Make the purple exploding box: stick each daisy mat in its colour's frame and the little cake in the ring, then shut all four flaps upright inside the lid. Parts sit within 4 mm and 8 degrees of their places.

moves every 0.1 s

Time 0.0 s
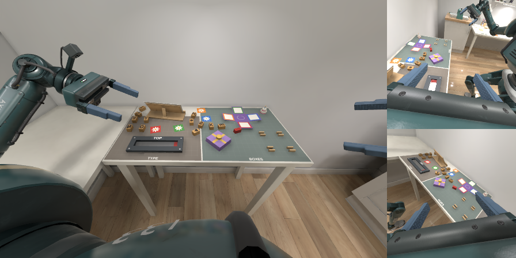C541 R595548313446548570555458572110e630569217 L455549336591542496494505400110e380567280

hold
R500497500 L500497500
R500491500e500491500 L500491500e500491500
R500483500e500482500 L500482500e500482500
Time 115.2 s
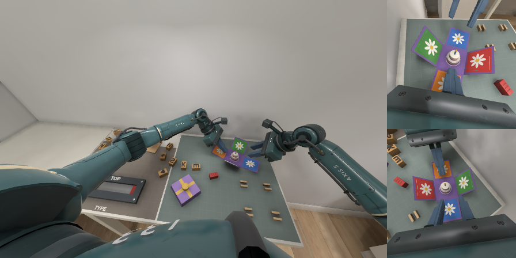C541 R566611344462584539552485584029e613582254 L540624355558575469452501412000e450578323

R525518481487501491467 L479496512509502516500
R526518481487501491500 L479496511509502516500
R524518482487501492500 L478495511509502516500
R518520486487501492500 L478496512509502516500
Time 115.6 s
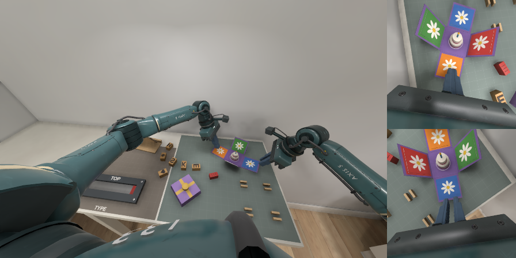C541 R576619335474594521553496585007e615579254 L530622360537591479449501414000e449570327

R512521491488501492500 L480498511509502516500
R506513496493501495500 L484505508509502516500
L490511505508502515500
L495509502505501509500
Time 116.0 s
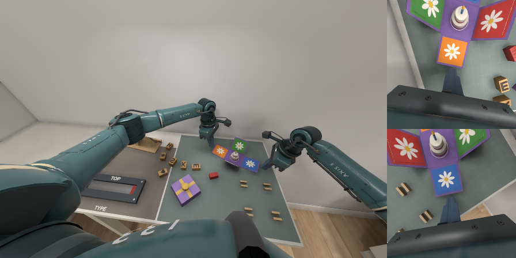C541 R579623334479597513553500585000e614579256 L524624363517598490447500415000e451565329

R500500500 L499503501502500503500
hold
hold
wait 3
R499501499
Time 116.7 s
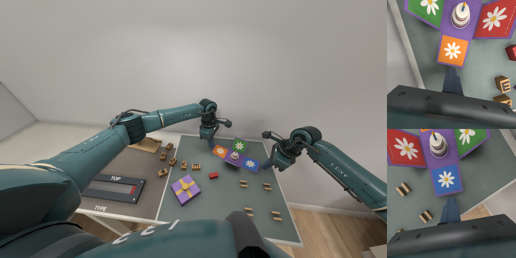C541 R579623334479597513553500585000e614579256 L524624363514599491447500415000e452564329

hold
R500500500
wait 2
R499506501 L499507500501500501500
R497510502 L499513499501500502500
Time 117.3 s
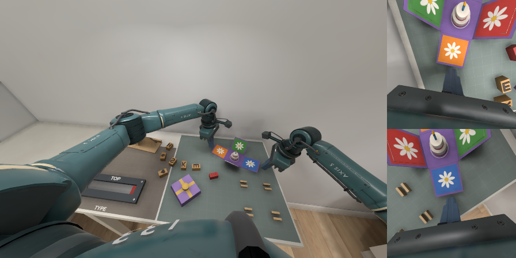C541 R578624334479597513553500585000e614579256 L524625363514599492447500415000e452565328

R496509502 L502511498501500502500
R496503503 L504504498500500500500
R496497503500501499500 L503497498498500496500
R497491502499501498500 L503492498496500493500
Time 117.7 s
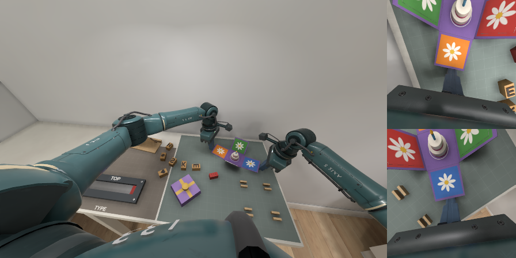C541 R577626335480597513554500584000e613580257 L524628363514599491447500415000e452566328

R495488503500500500500 L505488498496500493500
R493486504 L507486497497500496500
R491485505e495500507 L510483495
R490486506500500501500 L513483494
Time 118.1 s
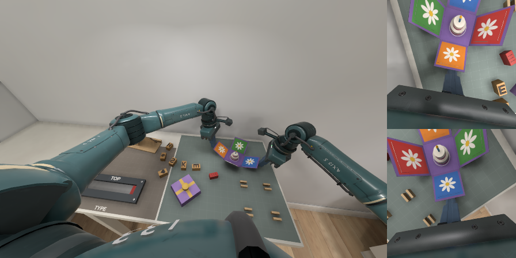C541 R574620336480597513554500584000e612579260 L527622361520597487447500415000e452565328

R488488508501500502500 L514485493499500499500
R487488509502500502500 L514488492499500498500
R485491510503500505500 L515491492497500495500
R484494510505500508500 L516494492495500491500
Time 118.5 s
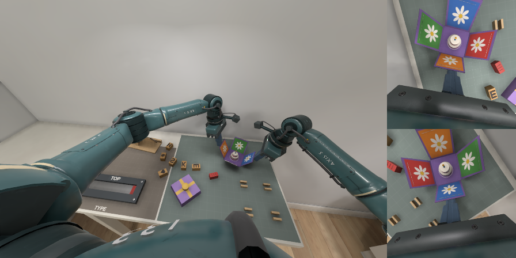C541 R569615340476596516554500584000e609579264 L534616358524596485447500415000e455563329

R486497508507500510500 L515498493494500489500
R488499507508500512500 L513500494493500488500
R488502508508500513500 L513503493492500488500
R485504510508500513500 L515505492491500487500
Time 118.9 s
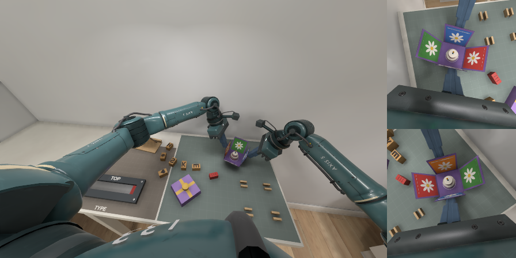C541 R563615344460588526554500584000e609583260 L540616355540588475447500415000e454568327

R483506510509500515500 L516507491491500485500
R485505509509500515500 L514506491491500485500
R491496505508500513500 L509496494492500487500
R498485501507500511500 L502484499494500489500
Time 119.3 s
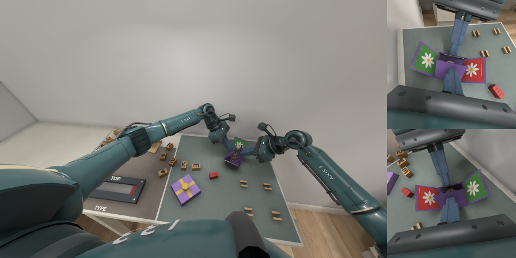C541 R557616347443574536554500584000e607588256 L546617351557574464447500415000e455574324

R506476496506500509500 L494475504495500491500
R510473494505500507500 L489473506495500493500
R508483495503500504500 L492482505497500496500
R503494498 L497494502499500498500
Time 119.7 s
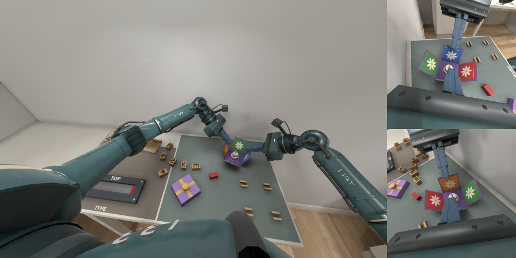C541 R560607346436565541554500584000e610588251 L543608353565565460447500415000e451573325

hold
hold
R500500500
hold
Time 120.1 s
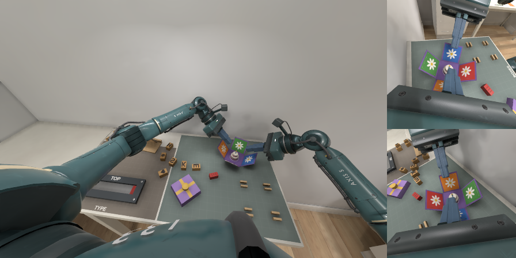C541 R560606345436564542554500584000e610588251 L542607353565564460447500415000e450574325

R498499499500499500539 L500499500500499500540
R488495493500495501500 L496492501500493500540e486504498
R475492485500492502500 L490485503500486499540e471507496
R464496478500490502500 L482485504500483498540
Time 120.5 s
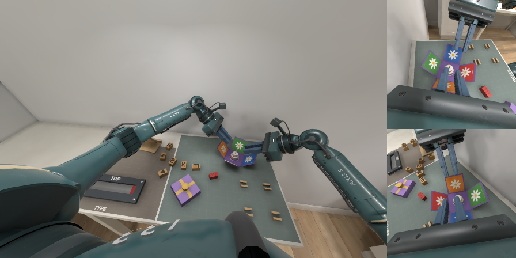C541 R555604342432563537548500588020e610588251 L540604354569564467457501410020e444575324

R457503473501489502500 L476489505500482498540
R455506472501489502500 L474492505500482499540
R455506472500489501500 L474493504500483499532
R454506472500488502500e485513501 L473492504500483498500
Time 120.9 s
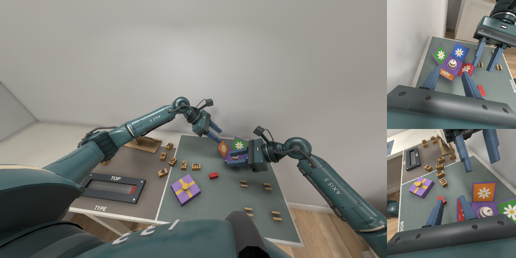C541 R535606330426562526533500594039e606593250 L529600356577563488483502401056e426576320

R455506472501489502500 L473492505500483498500
R455507472500489502500 L472493505500482498500
R455506472500489502500 L473493505499482498500
R457508474501489502500 L472493505499483499500
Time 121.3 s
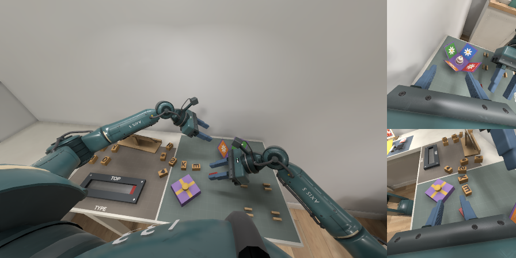C541 R515609318421559513516500599039e599598251 L517597358579560509510501401070e411575314

R461510478501490502500 L472493505500483499500
R467514485500491501500 L472493505500483499500
R474517492500492501500 L473492505500483498500
R487511498 L477495506500482498500
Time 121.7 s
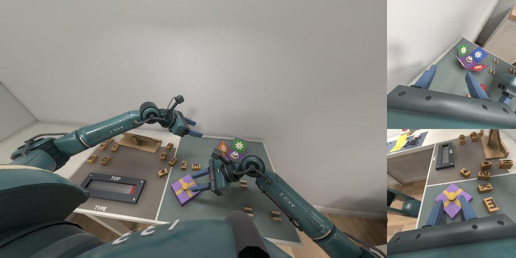C541 R500615311418558502503500600039e591602254 L505594360575559529536501407070e399570307

R496504499 L483498508500482499500
R501500500500500500500 L496503512500483499500
R501500500 L506507514499484499500
L506505510499490499500
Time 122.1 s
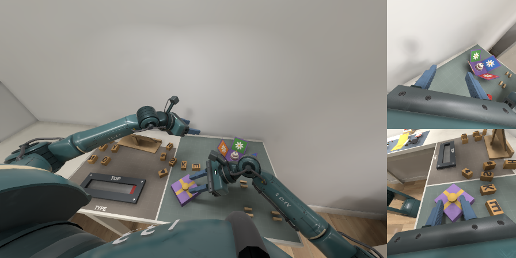C541 R499616311418557501501500600039e591602254 L502594364567558546556501417070e399573305

L502501504500496499500
hold
L500500500
R499501501
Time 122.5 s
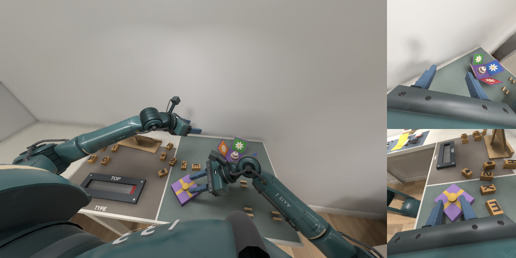C541 R499616311418557501502500600039e591602254 L503595366565557550561500421070e400575305

R491507501
R484512501
R485511501
R490506500
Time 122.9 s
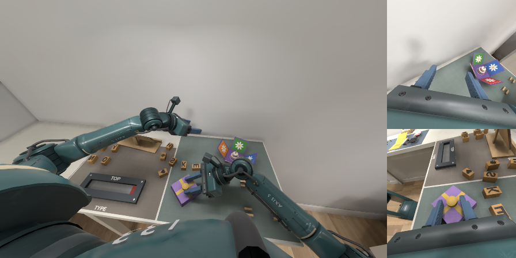C541 R494620312418557501501500600039e587603255 L503595366565557550561500421070e400575305

R495503500
hold
hold
R501500500500500500495
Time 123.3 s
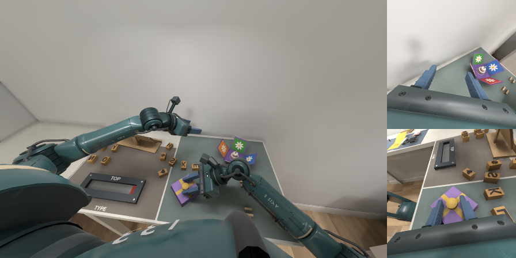C541 R493621312418557501502500600039e586604255 L503595366565557550561500421070e400574305

hold
R500499500500500500495
hold
R500500500500500500495
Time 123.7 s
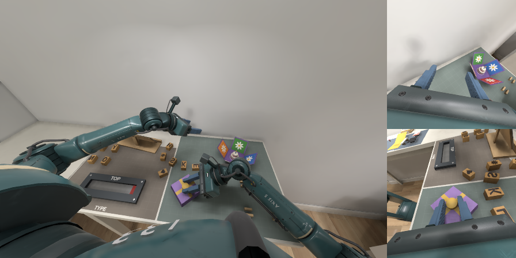C541 R493621312418557501502500600029e586604255 L503595366565557550561500421070e400574305

hold
R500500500500500500495
hold
R500500500500500500495
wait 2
R501488501499504501500
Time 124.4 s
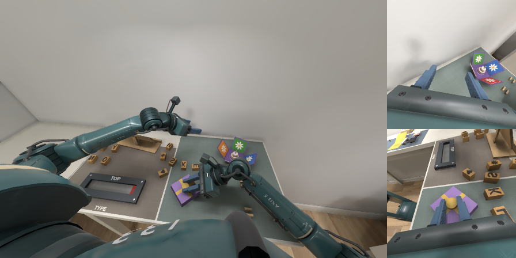C541 R493620312418557502502500600025e586604255 L503595366565557550561500421070e400574305

R503475503498508502500
R509465507496511503500e505498498
R516461512495514504500
R525466517495516504500
